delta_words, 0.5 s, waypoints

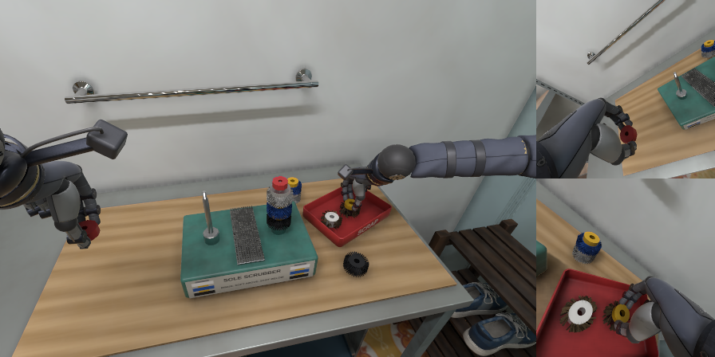R 234 523 597, 0 100 0, -19 0 98, 27, tips 15 25 124, 24 67 125, 6 67 125, -10 41 63, -21 39 58. L -252 292 275, 0 100 0, 35 0 -94, 25, tips 15 -26 124, 24 -66 126, 6 -66 125, -10 -43 56, -22 -42 51. Base. Camera 576, 0 60 80, 100 0 0

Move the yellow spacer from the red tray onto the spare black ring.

R left 4 up 33 near 19 cw 2 close 15t500508498i500495499m500494499r500501495l500501496 L right 0 close 15t502487497i499507498m500507498r500500500l500500500 B500500500
